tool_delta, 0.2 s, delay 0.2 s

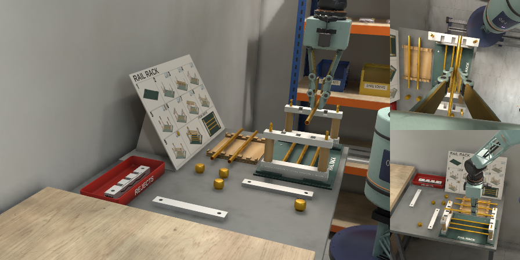R 378 331 1271, -2 100 1, 92 2 -38, 10. Base. Camera 1316, 1 32 95, 100 -3 0

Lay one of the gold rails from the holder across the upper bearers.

R500519529497500500490 B500500500
